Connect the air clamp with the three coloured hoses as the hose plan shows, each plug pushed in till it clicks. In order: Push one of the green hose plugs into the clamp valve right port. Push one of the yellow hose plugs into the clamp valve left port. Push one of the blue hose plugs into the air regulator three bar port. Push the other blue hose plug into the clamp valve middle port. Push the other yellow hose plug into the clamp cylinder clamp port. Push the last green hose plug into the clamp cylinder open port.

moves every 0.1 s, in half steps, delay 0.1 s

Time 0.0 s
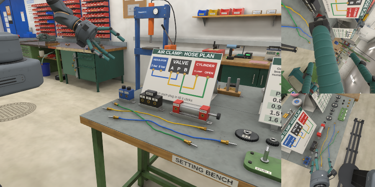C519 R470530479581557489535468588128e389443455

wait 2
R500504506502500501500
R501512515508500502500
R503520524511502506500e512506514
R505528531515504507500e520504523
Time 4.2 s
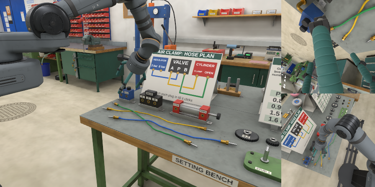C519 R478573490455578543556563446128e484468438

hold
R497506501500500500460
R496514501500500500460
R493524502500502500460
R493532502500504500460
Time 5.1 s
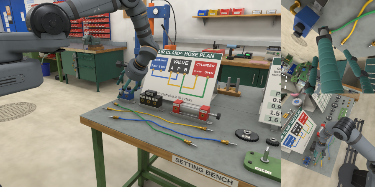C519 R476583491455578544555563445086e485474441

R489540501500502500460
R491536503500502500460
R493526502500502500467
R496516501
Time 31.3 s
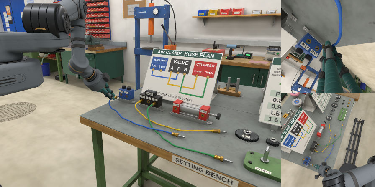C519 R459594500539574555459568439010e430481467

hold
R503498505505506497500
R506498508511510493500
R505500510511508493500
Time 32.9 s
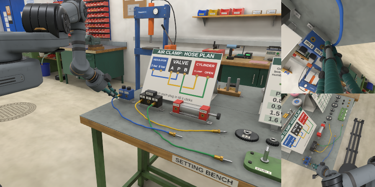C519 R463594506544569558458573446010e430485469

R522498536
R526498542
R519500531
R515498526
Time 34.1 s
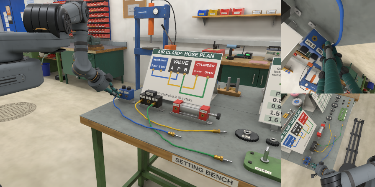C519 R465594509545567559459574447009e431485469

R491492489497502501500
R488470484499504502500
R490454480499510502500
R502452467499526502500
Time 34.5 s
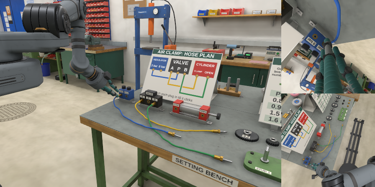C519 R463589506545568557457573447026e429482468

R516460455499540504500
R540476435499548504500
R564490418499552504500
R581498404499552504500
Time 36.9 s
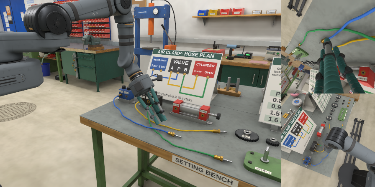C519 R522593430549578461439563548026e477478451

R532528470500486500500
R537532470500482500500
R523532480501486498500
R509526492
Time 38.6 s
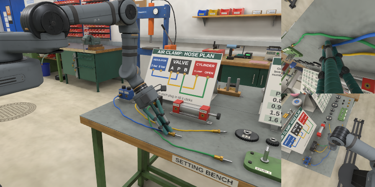C519 R529603423555577468434563540012e483488443

R498464499500494500500
R486440504501482498500
R471426512501468498500
R459438531499456497500
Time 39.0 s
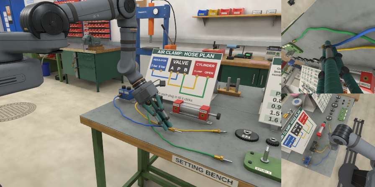C519 R528595424557577472431563536011e481480441

R450462551499450497500
R444486570499448497500
R444498577499448497500
R447502580501446498500
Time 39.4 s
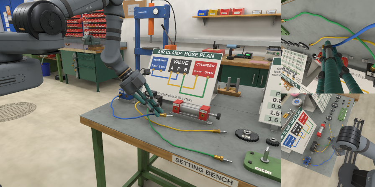C519 R517586434565576494425565510011e470471441

R449504580500446500500
R451504581500446500500
R455502582501446498500
R457502581501448498500
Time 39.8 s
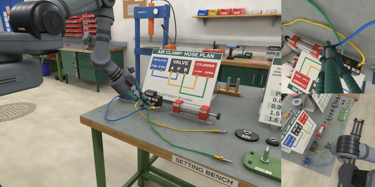C519 R506587452563575520428566479011e462473445

R463502576500446500500
R476506564500446500500
R489510547503448499500
R499522529503454499500
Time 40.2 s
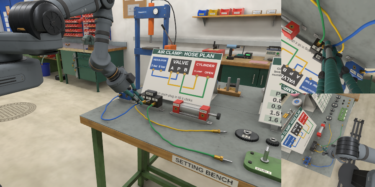C519 R498587468552574542443567453011e463474444

R508530513502462501500
R509528505500476500500
R506518500
R504508499
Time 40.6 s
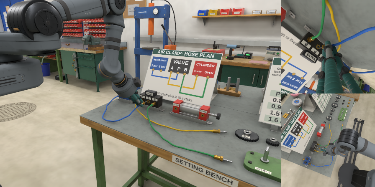C519 R499592473539573556458568440011e473480438

hold
hold
hold
R500502500
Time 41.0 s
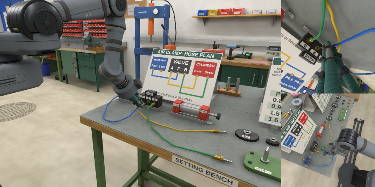C519 R499593473539573555458568440011e474481437

R501500503
R504500508502500501500
R508500509
R508500509
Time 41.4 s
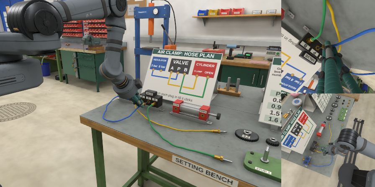C519 R500594473539573556458568440011e474481437

R508498513500502500500
R510498516
R508500513
hold
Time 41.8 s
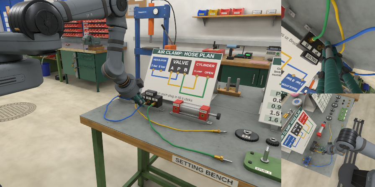C519 R502594476539573556457568440011e474481438

hold
hold
R500500500
R501500503
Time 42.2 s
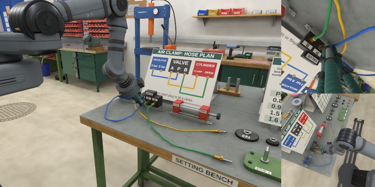C519 R502594477539573556458568440011e474481439

R507500511
R514500521
R520498529
R523500534
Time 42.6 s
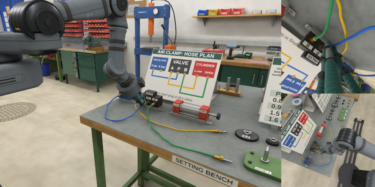C519 R503594478539574555457568440011e475481439

R524498537
R526498542
R521500534
R515498524
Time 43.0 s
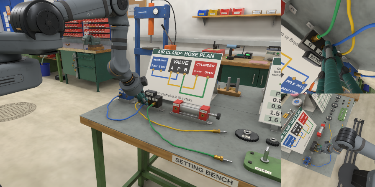C519 R506594481538575554456566439011e475480440

R506498508
R494498492
R493500489
R493500489
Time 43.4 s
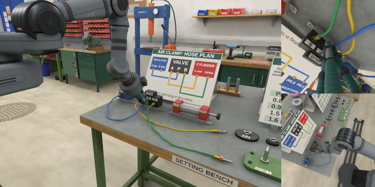C519 R505594481540573556458568440011e475481440

hold
hold
R493498489497500501515
R492492487
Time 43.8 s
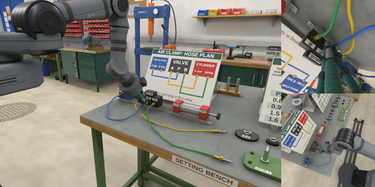C519 R505593481540572556458569441011e475481440

R491472482499504502500
R492456481499508502500
R502452473499518502500
R520460464499528502500
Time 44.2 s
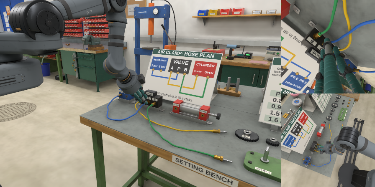C519 R503588477541573555456568442026e473475438

R544478453499532502500
R568492446499534502500
R585498439497536501500
R590498434497536501500
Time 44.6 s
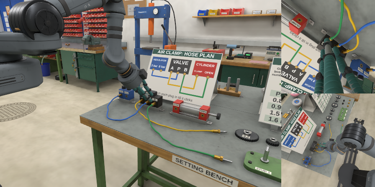C519 R510582469549574546445567451026e473469435

R590498434499536502500
R591498432499536502500
R591498432499536502500
R592496435497536501500
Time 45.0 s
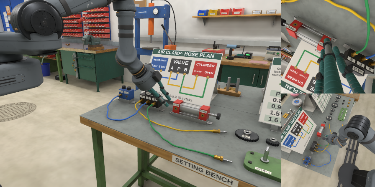C519 R531582453559576529431566470026e481468427

R590498436497534501500
R589502438499534502500
R588516442499536502500
R580530452497536501500
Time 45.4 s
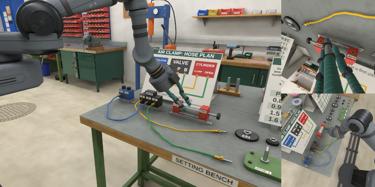C519 R551582438563577512424564488026e489470420

R567544469497534501500
R548548482497532501500
R528538492498524499500
R513524498499512497500
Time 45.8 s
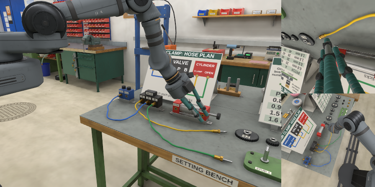C519 R566590429562578495422562508026e496480423

R504510499499504497500
hold
hold
hold
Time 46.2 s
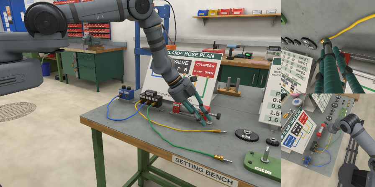C519 R568593428562578491423563512026e497484425

hold
R513508498
R529518495500502500500
R540528492
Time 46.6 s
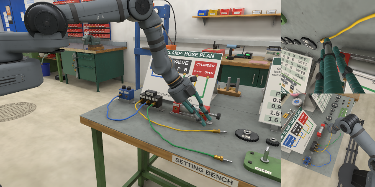C519 R569594429562578491423563512026e497485425

R542532492
R528530496
R513524500
R502516501
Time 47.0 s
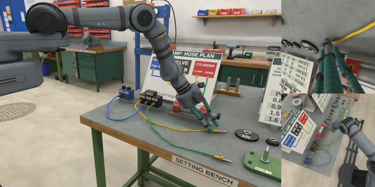C519 R577601427562578490423562513026e499495424

R500510500
hold
hold
R500508500499500502475
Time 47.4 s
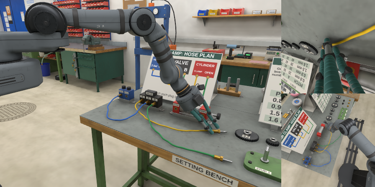C519 R577602427562578490423563512026e499497424

hold
R500508500500500500500
R499506497
R499502496
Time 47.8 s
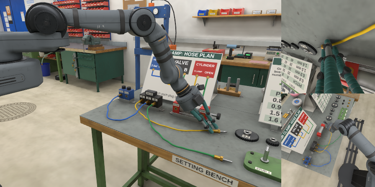C519 R577603427562578490423563512019e499497424

R501500498
R498490499
R496474499500496500500
R479456500501480498500
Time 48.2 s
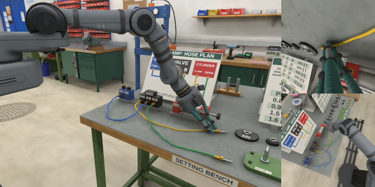C519 R577602427562578490423563512011e499496424

R457448503501464498500
R427460517503454499500
R405476535502446501500e467452452
R388490555503442499500e462472467
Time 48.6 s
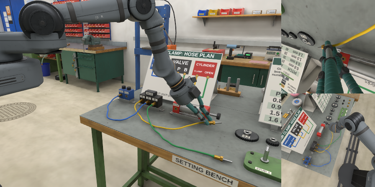C519 R568593428564576504424565495011e497483416

R382500561503442499500e464486480
R385504564503442499500
R399506560502442501500
R423510549502442501500
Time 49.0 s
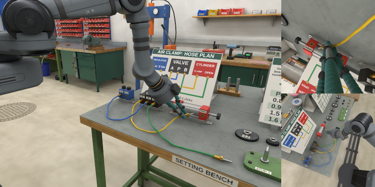C519 R544591441559575531434566465011e489479413

R452510533502444501500
R476508515502452501500
R494506505502466501500
R502504501502482501500
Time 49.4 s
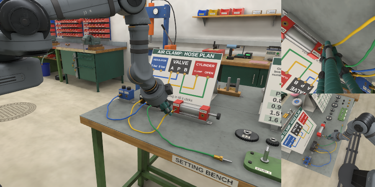C519 R532593449543574551453567443011e491480407

hold
hold
hold
R505498504497498501500
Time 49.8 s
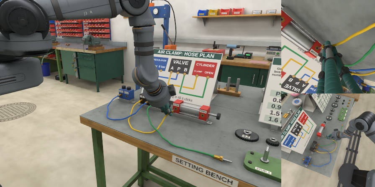C519 R532594449538574555457567440011e493482404

R508496507495496503500
R510496509495496503500
R509498511496498501500
R510498514
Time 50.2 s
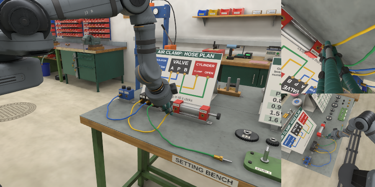C519 R534593450536576554457565437011e493480405

R510498516
R507500511
hold
hold
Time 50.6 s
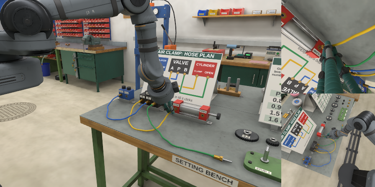C519 R536593453536577553458564436011e493480407

hold
R505500510
R512500521
R520500529
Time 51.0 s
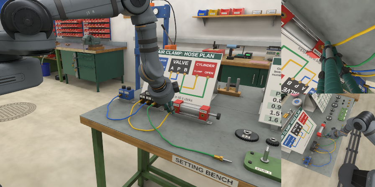C519 R536593454536577553457564436011e493481408

R525498535
R524496537
R526496542
R523498534
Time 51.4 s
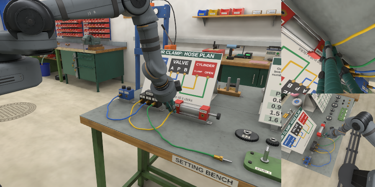C519 R539593457535578552456562435011e494481410

R515496524
R506496508
R494496494
R492496491
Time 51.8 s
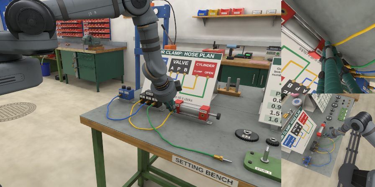C519 R539593457536577552457563436010e494481411

R492498491
hold
hold
R493496489499500502515
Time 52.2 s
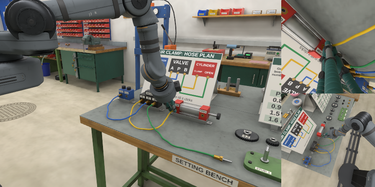C519 R539593457537576554458565436010e494482410

R492490487
R489470482500504500500
R488456479500512500500
R493456468499528502500
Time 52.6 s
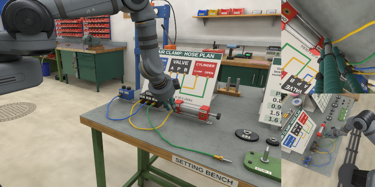C519 R537589454538576553457565438026e493478408

R500462454499544502500e462456501
R511478434499554502500
R518492416499558502500
R528498404500558500500
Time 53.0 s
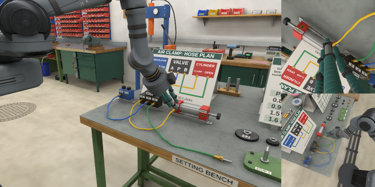C519 R537582443552577538438564456026e486469408

R533498397498558499500
R531498395497558501500
R530498392499560502500
R531500395500560500500
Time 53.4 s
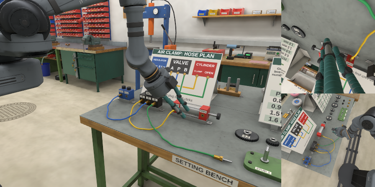C519 R543581421562577513424564485026e486467406

R533504395498560499500
R536518407498560499500
R537532417498560499500
R535544438497558501500
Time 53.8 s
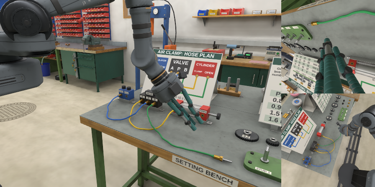C519 R550583399562577486425563519026e490468404

R530548457497554501500
R520540477498540499500
R509526492499522497500
R503512497501510498500
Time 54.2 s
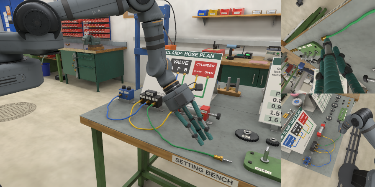C519 R556592391553578466435563542026e497478409

hold
hold
hold
hold
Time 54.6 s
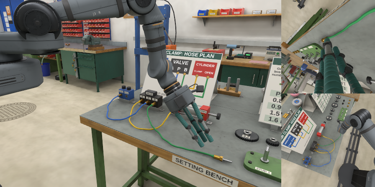C519 R556593390552578465436563544026e498481410

R511508493500498500500
R522518484
R531528476499498502500
R533534477499496502500
